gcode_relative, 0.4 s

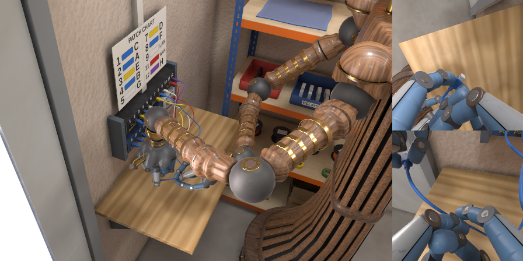R 595 344 162, 81 24 -53, -20 -73 -65, 0, tips 0 11 159, 9 0 178, 0 -25 112, -9 0 178. L 649 429 237, 2 1 -100, 91 42 2, 0, tips 0 -33 116, 18 0 181, -1 8 148, -9 0 179. Base. Camera 266 1226 1254, 22 -72 -66, -94 -34 5

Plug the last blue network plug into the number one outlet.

T1 G91 G1 X-3.2 Y0.5 Z10.1 A1.7 B6.5 C-2.3 S0.0
